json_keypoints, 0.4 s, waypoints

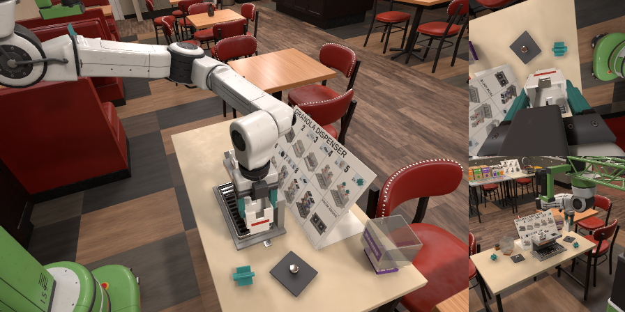R 755 -264 1011, 0 0 -100, -100 5 0, 69. Base. Camera 608 -689 1549, 18 75 -63, 95 -30 -9
{"arm": {"points": [754.3, -263.1, 1131.0, 799.1, -265.8, 1011.1, 710.0, -261.6, 1010.9]}, "base": [0.0, 0.0, 0.000]}

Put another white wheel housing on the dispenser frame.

{"arm": {"points": [769.5, -213.9, 1150.2, 802.1, -237.1, 1030.4, 737.5, -191.4, 1030.1]}, "base": [-0.1, 0.3, 0.000]}
